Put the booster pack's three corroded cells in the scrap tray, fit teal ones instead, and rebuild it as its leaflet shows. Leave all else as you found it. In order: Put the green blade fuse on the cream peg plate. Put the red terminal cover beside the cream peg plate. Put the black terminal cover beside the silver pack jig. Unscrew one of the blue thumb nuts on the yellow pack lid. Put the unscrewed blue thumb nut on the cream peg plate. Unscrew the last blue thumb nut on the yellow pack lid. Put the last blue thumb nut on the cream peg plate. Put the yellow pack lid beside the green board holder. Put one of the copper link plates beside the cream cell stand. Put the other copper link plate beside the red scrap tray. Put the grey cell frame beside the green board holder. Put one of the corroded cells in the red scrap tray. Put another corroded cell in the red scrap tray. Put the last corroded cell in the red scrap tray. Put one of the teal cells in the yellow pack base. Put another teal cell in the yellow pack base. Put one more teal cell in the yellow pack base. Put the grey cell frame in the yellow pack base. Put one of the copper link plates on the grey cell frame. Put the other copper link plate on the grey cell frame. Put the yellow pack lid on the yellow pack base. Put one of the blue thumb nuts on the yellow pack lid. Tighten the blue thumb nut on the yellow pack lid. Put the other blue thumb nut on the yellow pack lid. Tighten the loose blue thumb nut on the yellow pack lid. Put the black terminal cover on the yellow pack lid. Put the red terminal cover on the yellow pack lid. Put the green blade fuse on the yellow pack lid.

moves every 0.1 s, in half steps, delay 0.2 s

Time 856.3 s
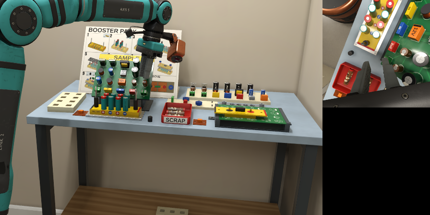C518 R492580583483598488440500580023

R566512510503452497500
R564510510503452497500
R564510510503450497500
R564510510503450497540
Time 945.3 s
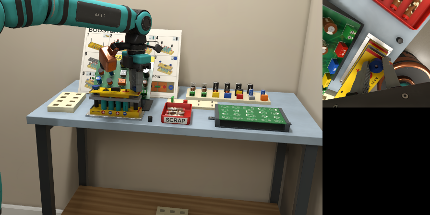C518 R482589572500600500563500423024

R499496497500546500500
R499496497500594500500
R499496497500630500500
R499496497500638500500
R499496497500640500500
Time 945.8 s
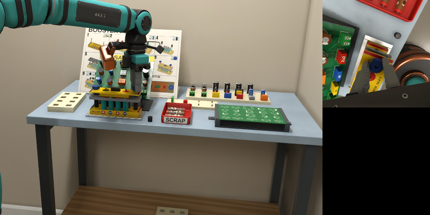C518 R482589572500600500527500404024

R499496497501642498500
R499496497501642498500
R497496497501640498500
R497496497503640499500
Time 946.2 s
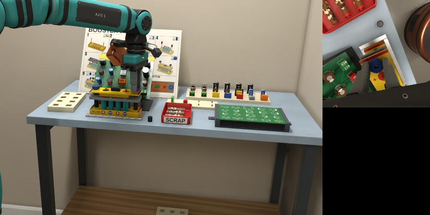C518 R482589572500600500447500415024

R497496497503640499500
R499496497501642498500
R499496497500640500500
R499496497500640500500
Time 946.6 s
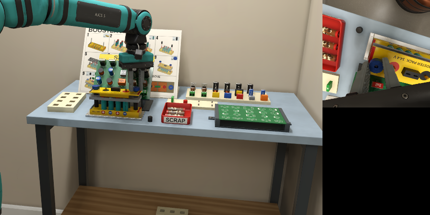C518 R482589572500600500402500482024

R499496497501640498500
R497496497501640498500
R499496497500640500500
R497496497500640500500
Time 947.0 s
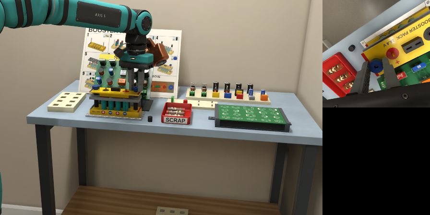C518 R482589572500600500421500561024

R498496499500640500500
R496496499498638499500
R496496499498638499500
R497496497500640500500
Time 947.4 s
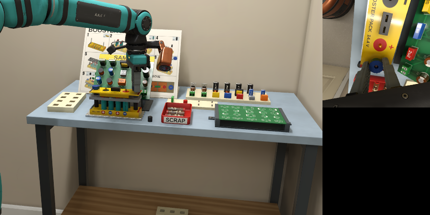C518 R482589572500600500492500600024

R497496497500640500500
R499496497500640500500
R498496499500640500500
R498496499500640500500
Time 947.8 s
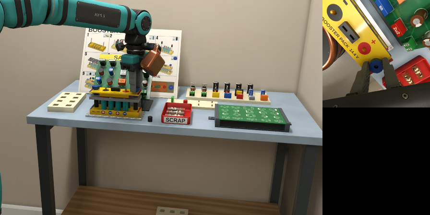C518 R482589572500600500575500566024

R499496497502640501500
R499496497502638501500
R499496497502632501500
R499496497500594500500
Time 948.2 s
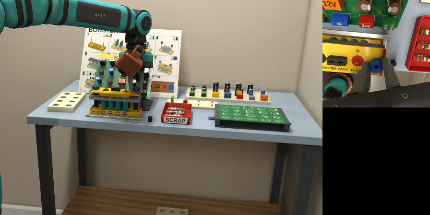C518 R482589572500600500600500499024

R499496497500552500510
R499496497500518500507
hold
R496498499
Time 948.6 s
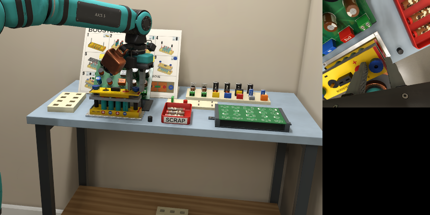C518 R482589572500600500591500457031

hold
hold
hold
hold
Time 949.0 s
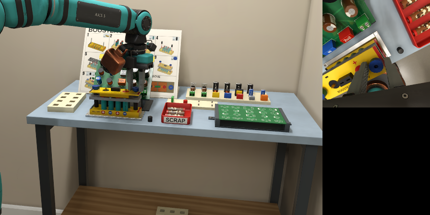C518 R482589572500600500590500457031

R498498499501454498500
R498498499500408500500
R498498499500370500500
R499496497500362500500
R499496497500360500500
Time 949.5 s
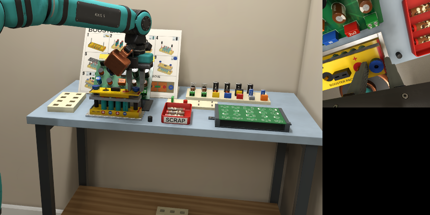C518 R482589572500600500600500497031

R499496497501360498500
R498498499501360498500
R498498499501362498500
R496498499498362499500
